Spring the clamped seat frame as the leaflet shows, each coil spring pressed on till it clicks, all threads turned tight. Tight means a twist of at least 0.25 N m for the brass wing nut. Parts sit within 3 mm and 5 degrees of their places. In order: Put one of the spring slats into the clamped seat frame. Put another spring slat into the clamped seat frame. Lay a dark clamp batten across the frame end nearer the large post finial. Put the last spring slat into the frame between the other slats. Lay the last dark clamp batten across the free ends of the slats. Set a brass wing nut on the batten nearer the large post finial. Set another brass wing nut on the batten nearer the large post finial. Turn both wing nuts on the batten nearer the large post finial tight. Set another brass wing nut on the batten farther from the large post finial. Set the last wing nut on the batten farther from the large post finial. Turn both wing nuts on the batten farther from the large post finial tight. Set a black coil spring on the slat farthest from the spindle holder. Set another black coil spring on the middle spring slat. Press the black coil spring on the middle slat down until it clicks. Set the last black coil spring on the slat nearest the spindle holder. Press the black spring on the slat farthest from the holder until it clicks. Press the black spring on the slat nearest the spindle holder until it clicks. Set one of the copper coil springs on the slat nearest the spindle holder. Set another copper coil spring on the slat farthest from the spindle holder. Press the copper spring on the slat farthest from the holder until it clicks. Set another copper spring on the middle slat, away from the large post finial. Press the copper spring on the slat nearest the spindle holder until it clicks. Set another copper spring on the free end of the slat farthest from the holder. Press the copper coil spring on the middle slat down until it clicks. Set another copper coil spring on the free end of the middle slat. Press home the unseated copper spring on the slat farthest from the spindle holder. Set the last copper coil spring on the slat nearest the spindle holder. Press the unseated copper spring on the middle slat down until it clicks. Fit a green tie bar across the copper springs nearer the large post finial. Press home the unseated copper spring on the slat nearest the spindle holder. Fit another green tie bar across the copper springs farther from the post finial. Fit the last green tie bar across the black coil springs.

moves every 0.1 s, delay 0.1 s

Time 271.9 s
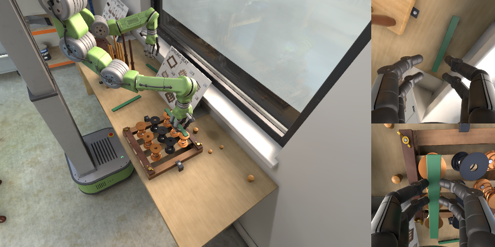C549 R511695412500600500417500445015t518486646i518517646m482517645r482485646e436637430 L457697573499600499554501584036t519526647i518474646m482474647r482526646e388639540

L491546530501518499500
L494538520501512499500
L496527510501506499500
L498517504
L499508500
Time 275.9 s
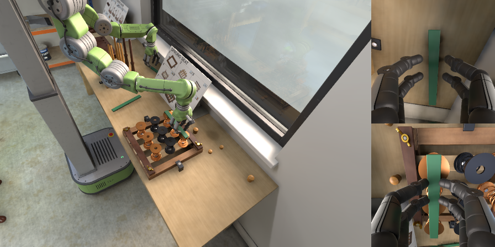C549 R511700413500600500418500443015t519486646i518518646m482517645r482485646e436638430 L455721583500600500570500571036t519526647i518474646m482474647r482526646e391638546

L500505499
L499506499
L500506500
L500505500
L500504500
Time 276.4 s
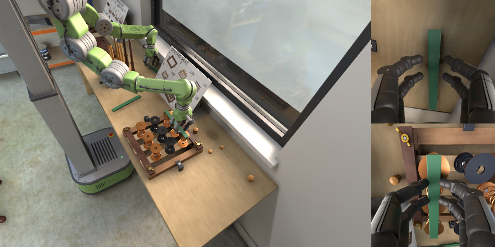C549 R511700413500600500418500443015t519486646i518518646m482517645r482485646e436638430 L455724583500600500570500571036t519526647i518474646m482474647r482526646e392637546

L499505499
L499505499
L499503500
L500501500
hold
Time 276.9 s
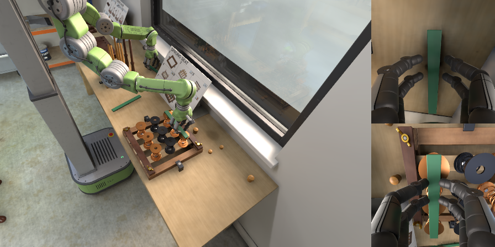C549 R511700413500600500418500443015t519486646i518518646m482517645r482485646e436638430 L455726583500600500570500571036t519526647i518474646m482474647r482526646e392637547

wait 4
L500499499
hold
hold
hold
R498505500501500501500t500513495i499479491m499479491r499519492 L500500500t500494500i500505500m500505500r500495500
Rt500501500i500499500m500499500r500501500 L499501500
Rt500499500i500501500m500501500r500499500 L499501500500499500500t500494500m500505500
R498503501t500498500i500501500m500501500r500499500 Lt500494500i500505500m500505500r500495500
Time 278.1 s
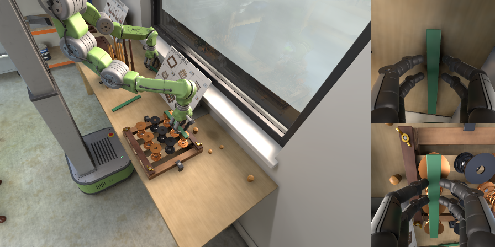C549 R511699413500600500418501443017t519486646i518519646m482518646r482485646e436638430 L455727583500600500570500571027t519521647i518478646m482478647r482522646e393637547

R495499505500501501500t500498500i500501500m500501500r500498500 Lt500494500i500505500m500505500r500495500
R492492511500503501500t500497500i500502500m500502500r500497500 Lt500494500m500505500
R487483521500507501500t500489500i500509500m500509500r500490500 Lt500499500i500499500m500505500r500495500
R482477532500511500500t500484500i500515500m500515500r500485500 L498499500i500500499m500500499r500498500
R477483544500515500500t500482501i500517501m500518501r500482501 Lt500488495i500516494m500515494r500486494
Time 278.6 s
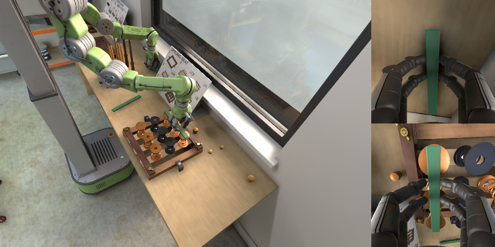C549 R508695419499600500414499449031t519477646i518524646m482524646r482478646e431638433 L456727582500600500570500572020t519516647i518480647m482482647r482517647e393637547

R475491553500518500500i500511500m500511500 Lt500477489i500531485m500529485r500472485
R475497559501519501500i500505500m500505500 Lt500471484i500540478m500539477r500462477
R476499562501520501500i500501500m500501500
R477500563501520501500 Li500538478r500464479
R478500563501520501500 Lm500537478
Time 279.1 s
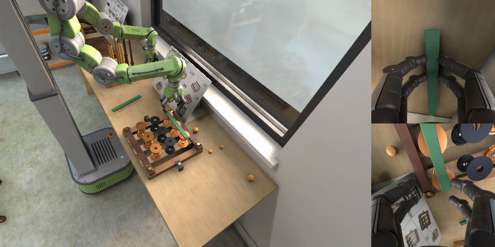C549 R497692448500600500402500479059t519463647i518538646m482537646r482463647e421642441 L455727583500600500570500572015t519514646i518483646m482484646r482515645e393637547

R477499563501520501500
R476499563501521501500 L499498500
R474498562501521500500 L499494500
R472499561501520500500 L499489499500501499500
R468499559501520500500 L499479499
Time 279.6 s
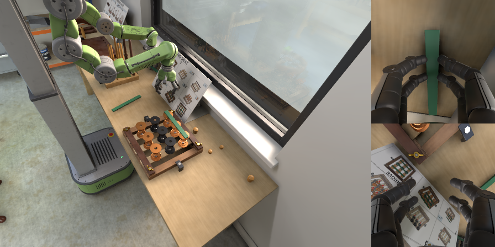C549 R488691477500600500401500511059t519463647i518538646m482538646r482463647e419643446 L456726583500600500570500572015t519514646i518483646m482484646r482515645e392637546

R465500557501520501500 L498469499499502500500
R461504554501520501500 L499459500499502500500
R456511551501520501500 L499454500500503500500
R452523545501520500500 L499451500500504500500
R450533539501519500500 L499450499500504501500
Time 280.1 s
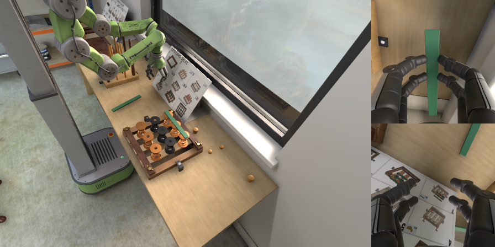C549 R468695508500600500412500548059t519463647i518538646m482538646r482463647e415646454 L455707583501600500573499569015t519514646i518483646m482484646r482515645e387639544

R454539530501517501500 L499449499499504501500
R461538522501514501500 L500450499499504501500
R471530513501510500500 L500449500499504501500
R482518507502506500500 L500450500500505501500
R491509502 L500449500500505501500
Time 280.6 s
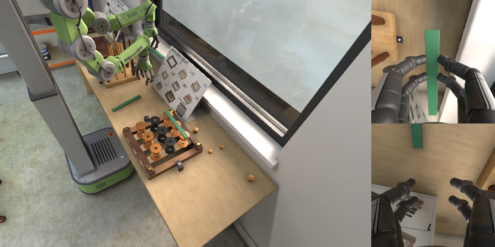C549 R450712521500600499426500568059t519463647i518538646m482538646r482463647e411650454 L455682583501600500577499563015t519514646i518483646m482484646r482515645e389633545

L500450499499504501500
R499500499e500501500 L499450499499504501500e507468505
Re501500501 L500450500500504500500e505460503
Re501500501 L499455499500503501500e503459502
Re501501501 L499463499500502501500e502463502
